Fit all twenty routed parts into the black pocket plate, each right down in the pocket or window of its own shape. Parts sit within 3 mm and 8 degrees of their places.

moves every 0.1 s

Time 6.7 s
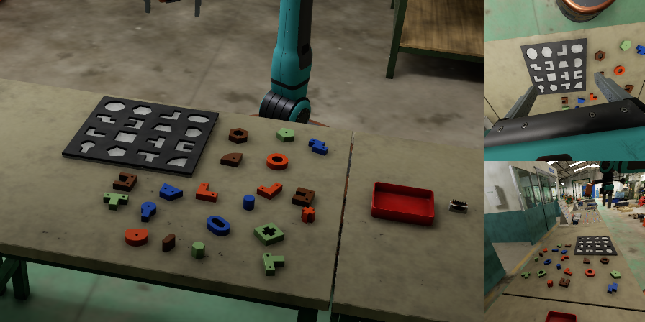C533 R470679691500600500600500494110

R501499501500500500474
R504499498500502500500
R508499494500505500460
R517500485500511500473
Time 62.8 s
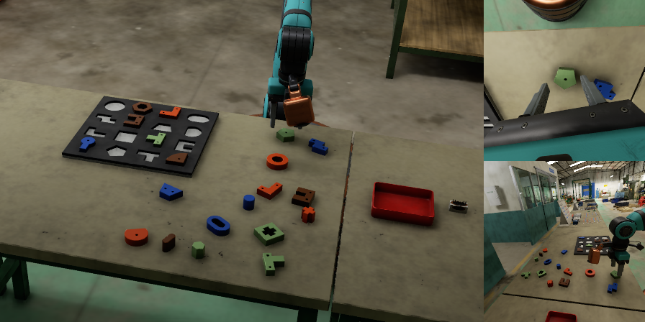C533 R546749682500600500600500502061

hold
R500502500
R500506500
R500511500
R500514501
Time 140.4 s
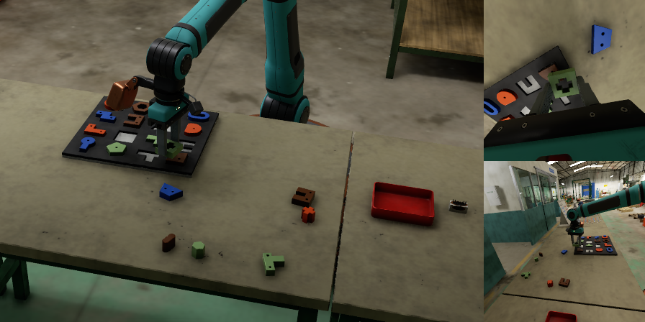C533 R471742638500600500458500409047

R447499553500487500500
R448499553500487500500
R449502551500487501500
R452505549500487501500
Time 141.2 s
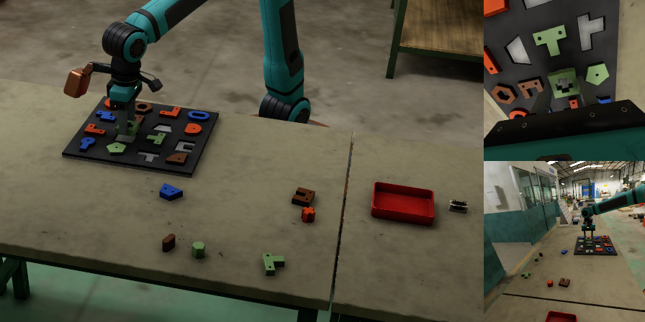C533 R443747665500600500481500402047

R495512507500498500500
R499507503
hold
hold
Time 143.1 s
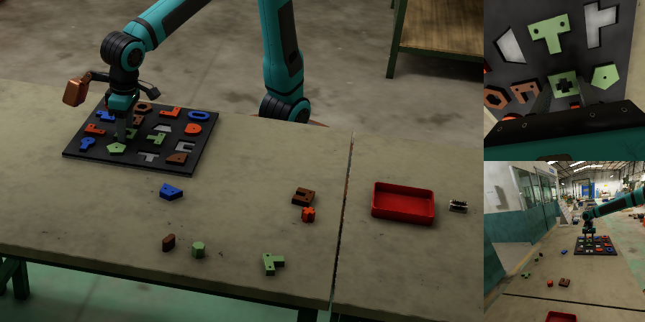C533 R443753666500600500483500402047

hold
R501499501500500500510
R501499501500500500507
hold
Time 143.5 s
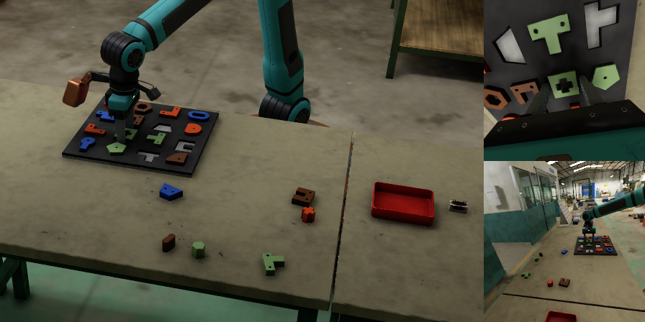C533 R443754666500600500483500402054

hold
R501497501
R501491501
R502484498
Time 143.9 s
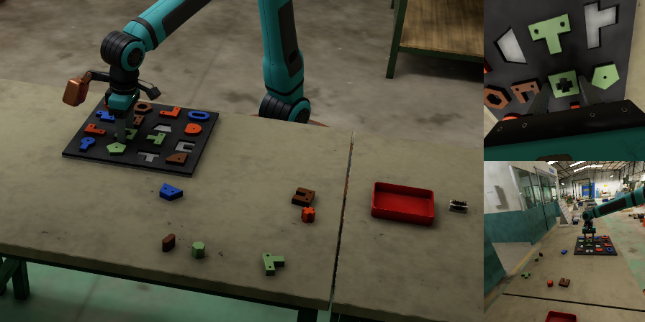C533 R443753666500600500483500402054

R506477486500496501500
R512474472500491500487
R518477455500485500500
R523483442500481500475
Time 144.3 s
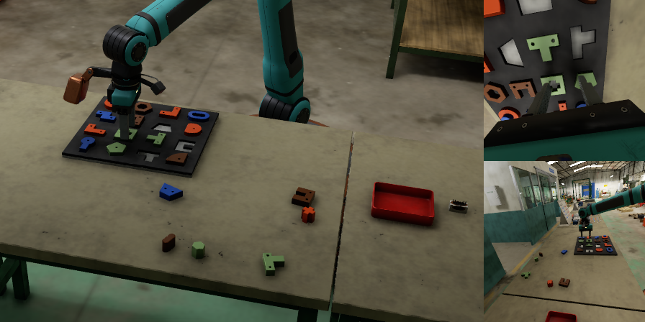C533 R446745657500600500493500400054

R526490434500478500500
R528495431499477500500
R528497430499477500500
R528498430499478500500
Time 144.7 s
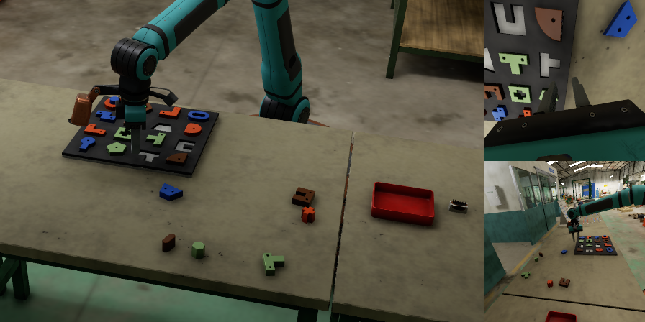C533 R454744634500600500518500402029

R528498429499478500500
R528499429499477499500
R528499430499477499500
R528499430499477500500
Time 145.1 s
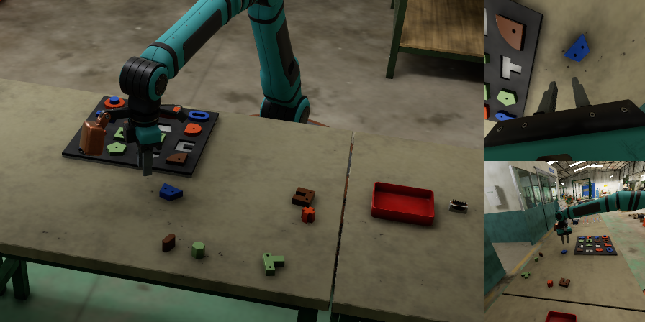C533 R462744612500600500542500409029

R528499430499477500500
R528499430500477500500
R528499429500478500500
R528499430500478500500
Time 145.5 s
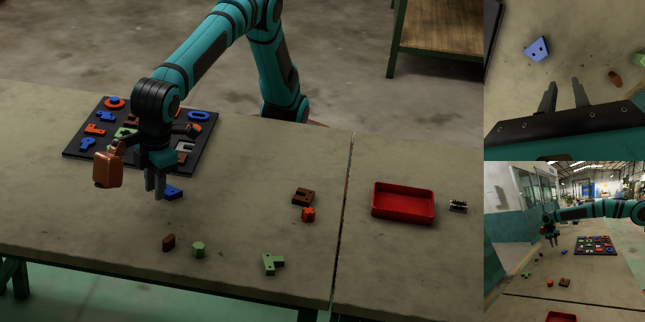C533 R470744589500600501564501423029

R527500433499478500500
R525501438499480499500
R521502446499482499500
R518504456499486499500
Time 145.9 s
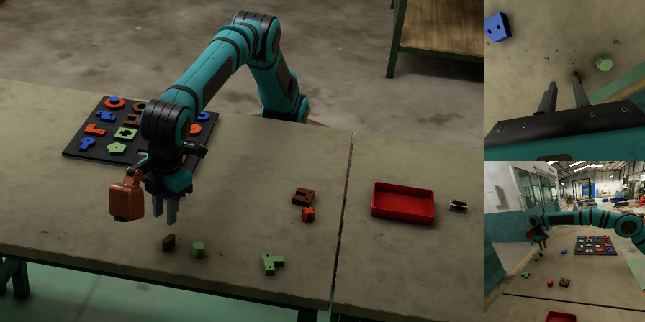C533 R478744569500600500579500439029

R512506471499490500500
R508507484
R504505493
R503502498500499500500
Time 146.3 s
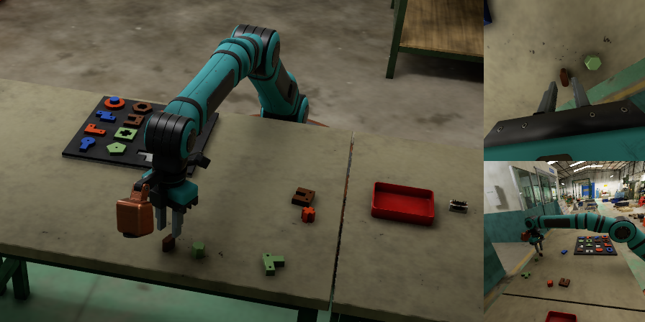C533 R480747563500600500583500444029

hold
R501500500
hold
hold
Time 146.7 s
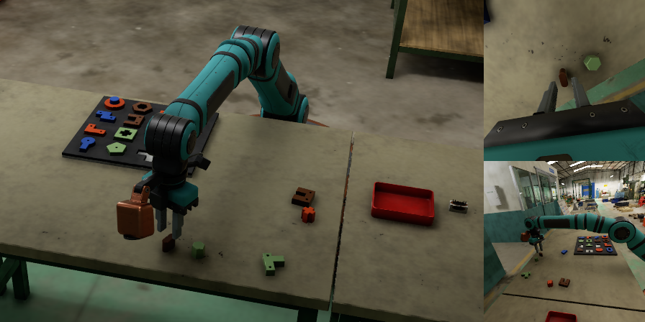C533 R480747563500600500583500444029

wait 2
R501501501
R501505501
R501509502500501500500
R501511502
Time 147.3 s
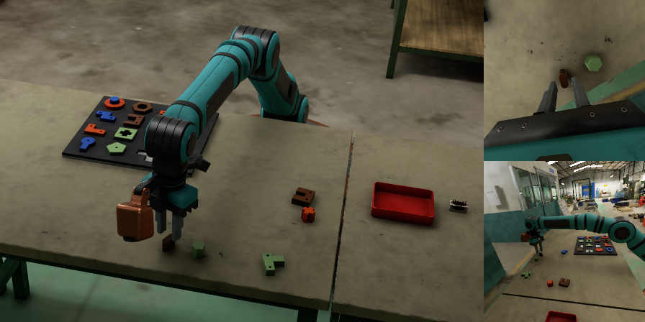C533 R480749563500600500583500444029

R501511502
R501508501
R501506501
hold
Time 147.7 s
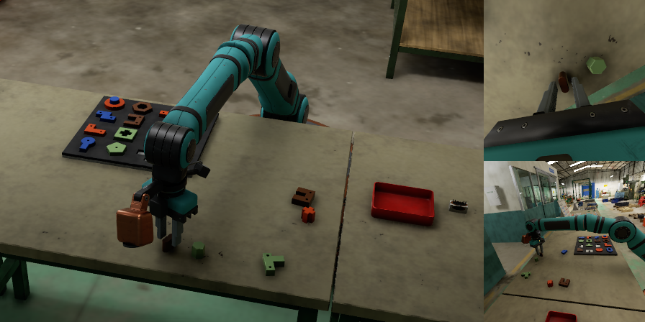C533 R480752563500600500583500444029

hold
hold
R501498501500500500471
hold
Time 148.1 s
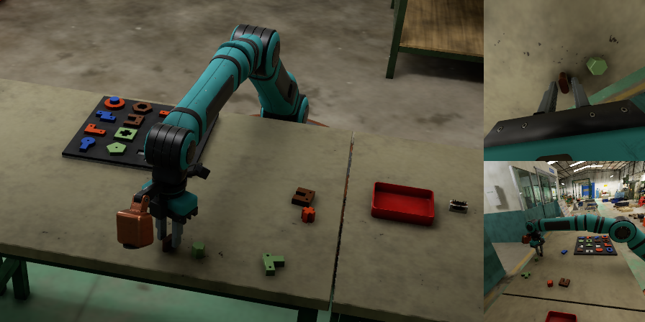C533 R480753563500600500583500444019

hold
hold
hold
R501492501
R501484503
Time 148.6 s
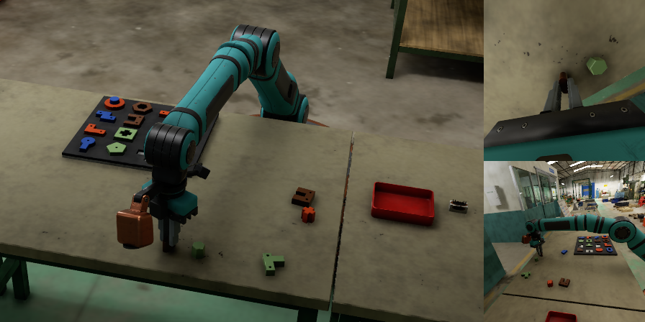C533 R480752563500600500583500444014

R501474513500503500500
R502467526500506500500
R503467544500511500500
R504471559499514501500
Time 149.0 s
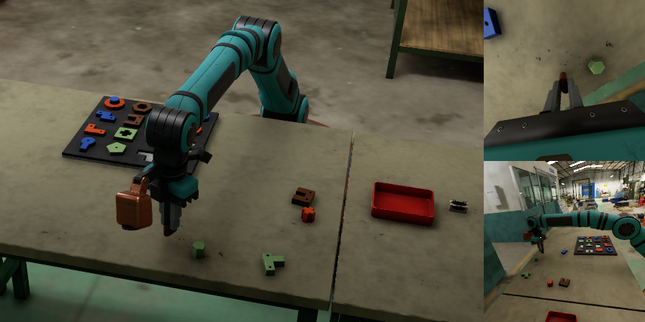C533 R480744569500600500579500439015

R504480570500517501500
R504488575500518500500
R504494577500519500500
R504497577500519500500
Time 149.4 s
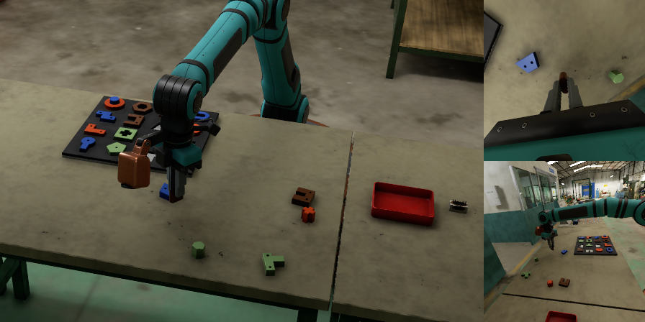C533 R481740591500600500566499425014

R505497577500519500500
R505497577501519500500
R504498578501519500500
R504498578501519501500
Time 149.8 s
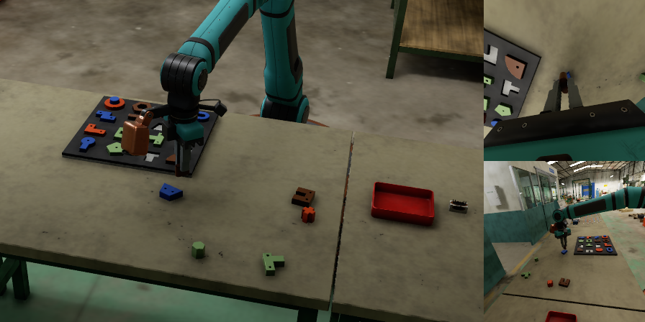C533 R483739616500600499549499413014

R505498578500519501500
R505498577500519501500
R504499577500519500500
R504499577501518500500
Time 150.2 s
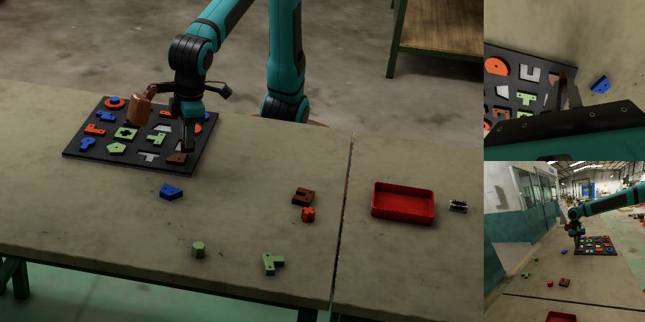C533 R484739640500600499529499404014

R504499577501518500500
R505498577501519500500
R505498577501519500500
R504499577501519500500
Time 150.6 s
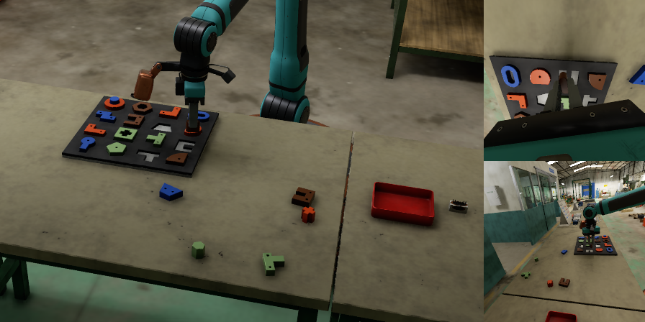C533 R486739665500600499508499400014

R504500574500518500500
R504502570500517500500
R504506560501514500500
R503510548501512501500
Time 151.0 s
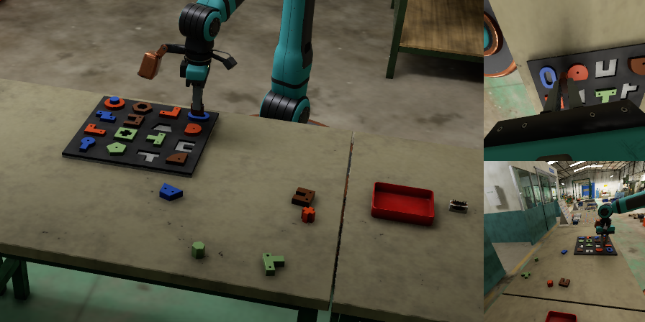C533 R487740687500600499489499401014

R502512531
R501513517
hold
hold
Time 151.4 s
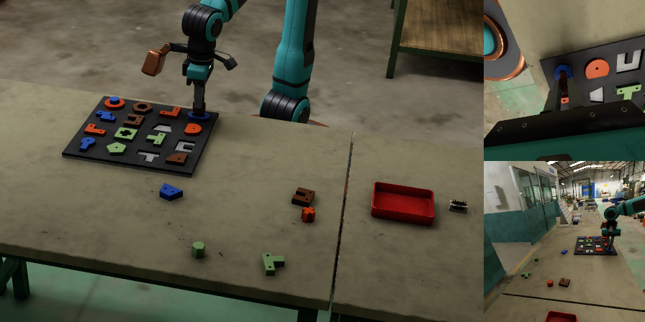C533 R488744695500600500483500402014

R501501502
hold
hold
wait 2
R500500501
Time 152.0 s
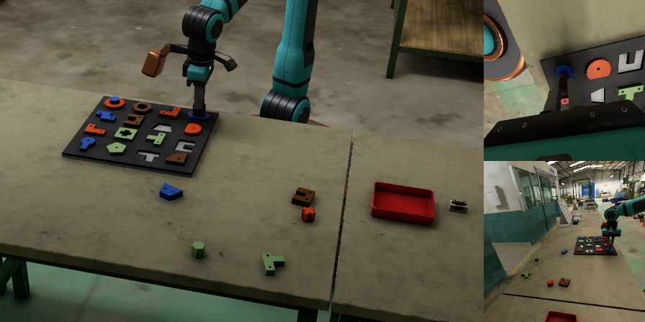C533 R488745695499600500483500402014

R500502501
R500504501
R501506501
R501506501
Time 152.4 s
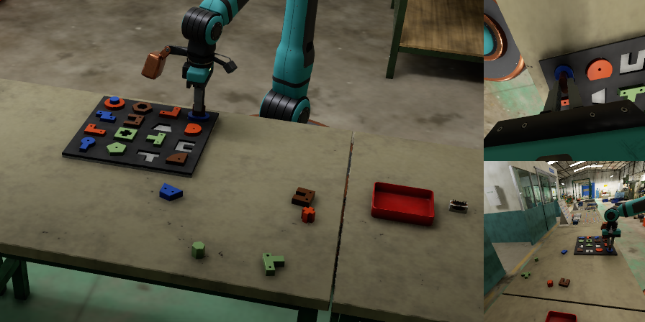C533 R488747695500600500483500402014

R501506500
R500507500
R500508500
R500507501
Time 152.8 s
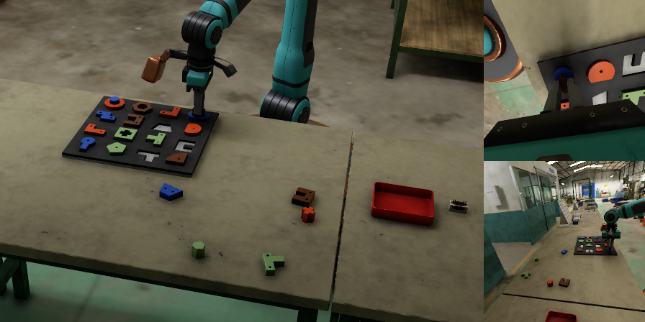C533 R488749695499600500483500402014

R501506501
R501505501
hold
hold
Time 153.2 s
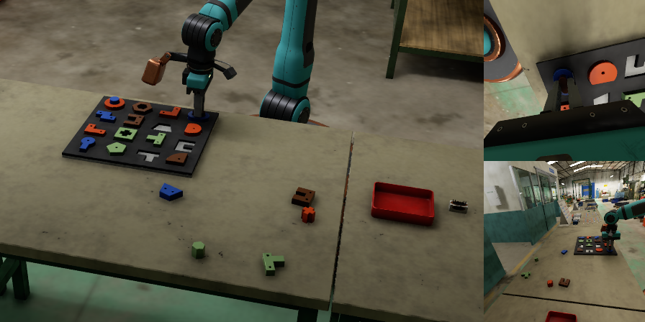C533 R488751695500600500483500402014

R501500501500500500510
R501500501500500500507
hold
R500495501
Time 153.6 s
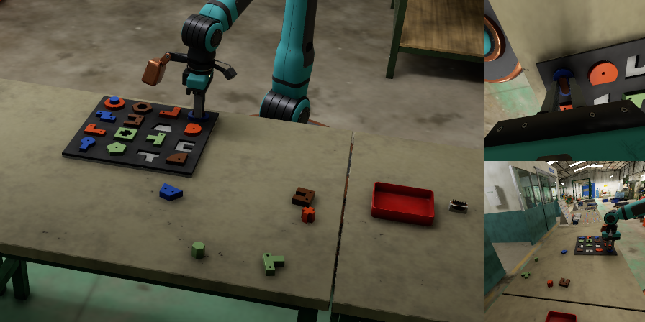C533 R488751695500600500483500402021

R500489501
R506483493500501500500
R515480481500503500510
R525481465500505500500
